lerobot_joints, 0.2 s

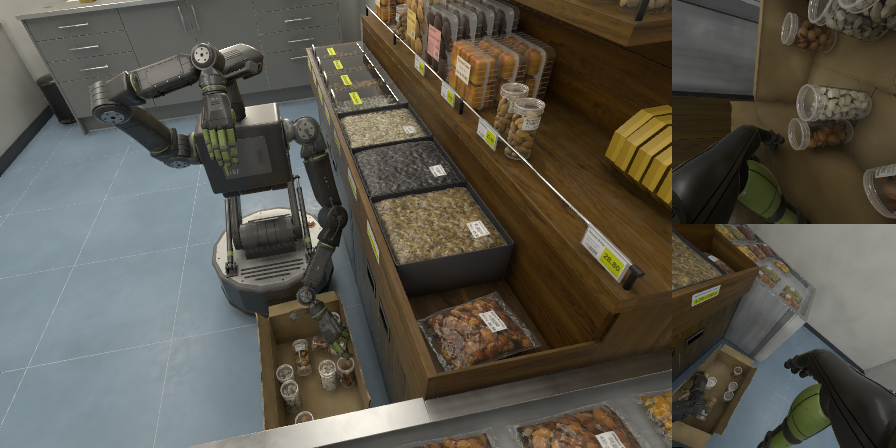R joints 145 15 -87 91 -72 97 -103, 360 13 918, 0 0 -100, 100 0 0, 96, tips 15 -12 123, 21 106 124, 4 106 125, -13 107 122, -28 104 102. L joints 30 11 -68 48 -22 -62 57, 501 233 171, 2 65 -76, -100 4 1, 96, tips 16 12 123, 24 -106 124, 6 -107 125, -10 -40 66, -22 -39 60. Torso joints 14. Camera 1291 162 1419, -75 8 -66, 17 98 -8
{"right_j1.pos": 145.4, "right_j2.pos": 14.8, "right_j3.pos": -86.8, "right_j4.pos": 90.6, "right_j5.pos": -72.1, "right_j6.pos": 97.5, "right_j7.pos": -102.5, "right_grip.pos": 100, "right_thumb_x.pos": 14.9, "right_thumb_y.pos": -12.0, "right_thumb_z.pos": 123.1, "right_index_x.pos": 21.1, "right_index_y.pos": 105.6, "right_index_z.pos": 124.2, "right_middle_x.pos": 3.9, "right_middle_y.pos": 106.3, "right_middle_z.pos": 125.3, "right_ring_x.pos": -12.6, "right_ring_y.pos": 106.7, "right_ring_z.pos": 121.6, "right_little_x.pos": -28.2, "right_little_y.pos": 104.4, "right_little_z.pos": 102.2, "left_j1.pos": 30.2, "left_j2.pos": 11.5, "left_j3.pos": -68.0, "left_j4.pos": 47.6, "left_j5.pos": -21.7, "left_j6.pos": -62.3, "left_j7.pos": 57.1, "left_grip.pos": 100, "left_thumb_x.pos": 15.7, "left_thumb_y.pos": 12.5, "left_thumb_z.pos": 122.9, "left_index_x.pos": 23.6, "left_index_y.pos": -106.0, "left_index_z.pos": 124.2, "left_middle_x.pos": 5.7, "left_middle_y.pos": -106.7, "left_middle_z.pos": 125.5, "left_ring_x.pos": -10.1, "left_ring_y.pos": -40.2, "left_ring_z.pos": 66.2, "left_little_x.pos": -21.5, "left_little_y.pos": -38.7, "left_little_z.pos": 59.7, "t1.pos": 14.2}

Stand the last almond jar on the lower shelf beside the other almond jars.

{"right_j1.pos": 145.4, "right_j2.pos": 14.8, "right_j3.pos": -86.8, "right_j4.pos": 90.6, "right_j5.pos": -72.1, "right_j6.pos": 97.5, "right_j7.pos": -102.5, "right_grip.pos": 100, "right_thumb_x.pos": 14.9, "right_thumb_y.pos": -12.0, "right_thumb_z.pos": 123.1, "right_index_x.pos": 21.1, "right_index_y.pos": 105.6, "right_index_z.pos": 124.3, "right_middle_x.pos": 3.9, "right_middle_y.pos": 106.3, "right_middle_z.pos": 125.3, "right_ring_x.pos": -12.6, "right_ring_y.pos": 106.7, "right_ring_z.pos": 121.6, "right_little_x.pos": -28.2, "right_little_y.pos": 104.3, "right_little_z.pos": 102.2, "left_j1.pos": 29.8, "left_j2.pos": 13.8, "left_j3.pos": -67.4, "left_j4.pos": 48.7, "left_j5.pos": -21.6, "left_j6.pos": -61.8, "left_j7.pos": 57.2, "left_grip.pos": 100, "left_thumb_x.pos": 14.6, "left_thumb_y.pos": 12.3, "left_thumb_z.pos": 123.0, "left_index_x.pos": 23.5, "left_index_y.pos": -106.3, "left_index_z.pos": 124.3, "left_middle_x.pos": 2.0, "left_middle_y.pos": -104.1, "left_middle_z.pos": 126.2, "left_ring_x.pos": -10.2, "left_ring_y.pos": -40.2, "left_ring_z.pos": 66.0, "left_little_x.pos": -21.0, "left_little_y.pos": -38.8, "left_little_z.pos": 59.1, "t1.pos": 14.2}
